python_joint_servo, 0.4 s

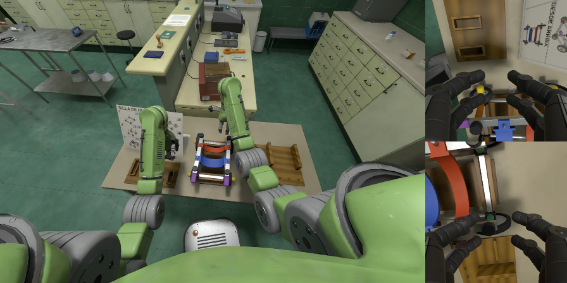R joints -6 20 38 60 107 163 132, 587 -145 205, 0 1 -100, 94 -34 0, 42, tips 19 -29 146, 18 29 146, -18 29 146, -18 -29 146. L joints -7 -15 69 64 109 160 -83, 480 146 187, 0 0 -100, 94 -34 0, 29, tips 19 22 147, 18 -23 147, -18 -22 146, -18 23 147. Torso joints 805. Base. Head -8 56. Camera 105 -10 812, 55 -8 -83, -14 -99 0
right.servo_j([-0.101, 0.352, 0.662, 1.045, 1.866, 2.845, 2.309])
right.gripper.move(0.042)
right.move_thumb(0.019, -0.029, 0.146)
right.move_index(0.018, 0.029, 0.146)
right.move_middle(-0.018, 0.029, 0.146)
right.move_ring(-0.018, -0.029, 0.146)
left.servo_j([-0.127, -0.270, 1.212, 1.109, 1.906, 2.800, -1.452])
left.gripper.move(0.029)
left.move_thumb(0.019, 0.022, 0.147)
left.move_index(0.018, -0.023, 0.147)
left.move_middle(-0.018, -0.022, 0.146)
left.move_ring(-0.018, 0.023, 0.147)
torso.move(0.805)
base.move(0.000, 0.000, 0.000)
head.move(-0.140, 0.979)

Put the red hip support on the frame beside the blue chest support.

right.servo_j([-0.032, 0.515, 0.617, 0.935, 1.862, 2.842, 2.297])
right.gripper.move(0.041)
right.move_thumb(0.019, -0.028, 0.146)
right.move_ring(-0.018, -0.028, 0.146)
left.servo_j([-0.127, -0.273, 1.214, 1.109, 1.905, 2.801, -1.453])
left.move_index(0.018, -0.023, 0.146)
head.move(-0.138, 0.979)
